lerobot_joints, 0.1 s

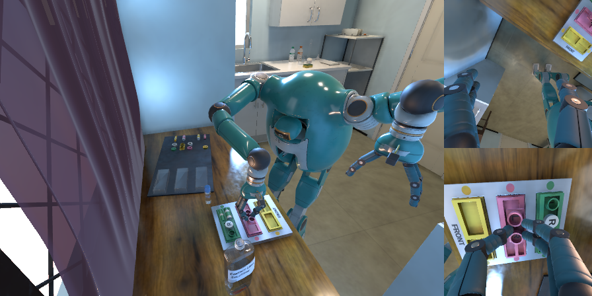R joints 103 17 -80 73 -102 81 -72, 504 98 68, 12 -1 -99, 87 -48 11, 13, tips 0 -16 146, 12 13 146, -12 13 146. L joints 55 123 -24 120 -58 87 -61, 341 398 303, 0 0 -100, 0 -100 0, 126, tips 0 75 145, 12 -74 147, -12 -74 147. Torso joints 430. Base. Camera 935 433 689, -57 -63 -53, -73 68 -2
{"right_j1.pos": 103.3, "right_j2.pos": 16.9, "right_j3.pos": -79.6, "right_j4.pos": 73.1, "right_j5.pos": -102.5, "right_j6.pos": 81.3, "right_j7.pos": -72.4, "right_grip.pos": 10, "right_thumb_x.pos": 0.0, "right_thumb_y.pos": -16.3, "right_thumb_z.pos": 146.0, "right_index_x.pos": 11.5, "right_index_y.pos": 13.3, "right_index_z.pos": 146.3, "right_middle_x.pos": -11.5, "right_middle_y.pos": 13.3, "right_middle_z.pos": 146.1, "left_j1.pos": 55.5, "left_j2.pos": 123.3, "left_j3.pos": -23.9, "left_j4.pos": 120.4, "left_j5.pos": -57.8, "left_j6.pos": 87.0, "left_j7.pos": -61.0, "left_grip.pos": 100, "left_thumb_x.pos": 0.0, "left_thumb_y.pos": 75.1, "left_thumb_z.pos": 145.4, "left_index_x.pos": 11.5, "left_index_y.pos": -74.1, "left_index_z.pos": 146.5, "left_middle_x.pos": -11.5, "left_middle_y.pos": -74.1, "left_middle_z.pos": 146.5, "t1.pos": 430.3, "forward.pos": 0.0, "left.pos": 0.0, "turn_left.pos": 0.0}

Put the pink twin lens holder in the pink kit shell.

{"right_j1.pos": 103.0, "right_j2.pos": 14.1, "right_j3.pos": -80.1, "right_j4.pos": 68.7, "right_j5.pos": -103.1, "right_j6.pos": 79.8, "right_j7.pos": -73.8, "right_grip.pos": 0, "right_thumb_x.pos": 0.0, "right_thumb_y.pos": -4.5, "right_thumb_z.pos": 141.1, "right_index_x.pos": 11.5, "right_index_y.pos": 5.1, "right_index_z.pos": 143.2, "right_middle_x.pos": -11.5, "right_middle_y.pos": 6.3, "right_middle_z.pos": 143.1, "left_j1.pos": 55.5, "left_j2.pos": 123.3, "left_j3.pos": -23.9, "left_j4.pos": 120.4, "left_j5.pos": -57.8, "left_j6.pos": 87.0, "left_j7.pos": -61.0, "left_grip.pos": 100, "left_thumb_x.pos": 0.0, "left_thumb_y.pos": 75.1, "left_thumb_z.pos": 145.5, "left_index_x.pos": 11.5, "left_index_y.pos": -74.1, "left_index_z.pos": 146.5, "left_middle_x.pos": -11.5, "left_middle_y.pos": -74.1, "left_middle_z.pos": 146.5, "t1.pos": 430.3, "forward.pos": 0.0, "left.pos": 0.0, "turn_left.pos": 0.0}
